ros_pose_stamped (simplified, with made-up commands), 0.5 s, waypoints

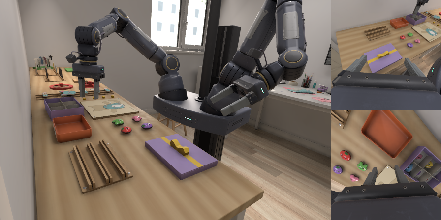R 526 -182 900, 4 0 -100, 52 -85 2, 50. L 349 293 954, 58 -58 -57, -71 -71 0, 110. Base. Camera 869 554 1115, -70 -64 -32, -69 72 7
right_pose: {position: {x: 0.5262, y: -0.1823, z: 0.9004}, orientation: {x: 0.963, y: 0.270, z: 0.017, w: 0.004}}
right_gripper: {position: 0.0500}
left_pose: {position: {x: 0.3486, y: 0.2932, z: 0.9543}, orientation: {x: 0.820, y: -0.339, z: 0.427, w: 0.176}}
left_gripper: {position: 0.1100}
base: {forward: 0.0000, left: 0.0000, turn_left: 0.000}

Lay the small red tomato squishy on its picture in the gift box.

right_pose: {position: {x: 0.4695, y: -0.0270, z: 0.8885}, orientation: {x: 0.850, y: 0.527, z: 0.001, w: 0.000}}
left_pose: {position: {x: 0.3489, y: 0.2935, z: 0.9539}, orientation: {x: 0.820, y: -0.337, z: 0.428, w: 0.176}}
